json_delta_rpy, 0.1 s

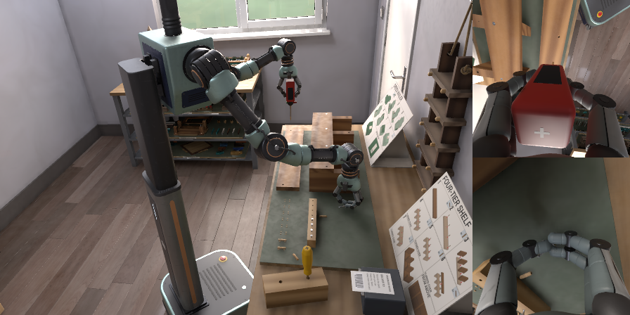R 490 -449 832, 0 0 -100, 43 -90 0, 0, tips 0 -7 129, 12 4 130, -12 4 130. L 647 140 1090, 3 -4 -100, -82 57 -5, 35, tips 0 25 144, 12 -28 147, -12 -27 147. Base. Camera -380 -1300 1784, 37 78 -51, 87 -48 -10

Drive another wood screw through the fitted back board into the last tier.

{"right": {"position": {"x": 0.8, "y": 0.2, "z": 4.3}}, "left": {"grip": 0.16}}
